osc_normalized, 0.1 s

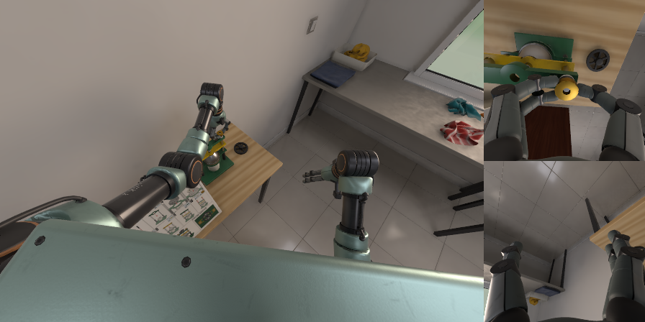R 436 -284 263, 27 -11 -96, 1 99 -11, 126, tips 0 -75 146, 12 74 147, -12 74 147. L 637 180 235, 0 0 -100, 80 -60 0, 22, tips 0 24 130, 12 -15 131, -12 -14 130. Base. Camera 123 8 842, 53 6 -85, 12 -99 0

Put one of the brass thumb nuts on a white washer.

[0.000, 0.000, 0.000, 0.000, 0.000, 0.000, -1.00, 0.000, 0.000, 0.000, 0.000, 0.000, 0.000, 0.000, 0.000, 0.000, 0.001, 0.003, 0.000, -0.002, -0.002, -0.321, 0.89, 0.000, 0.000, 0.000, 0.000, 0.000, 0.000, 0.000, 0.000, 0.000, 0.000, 0.000, 0.000]
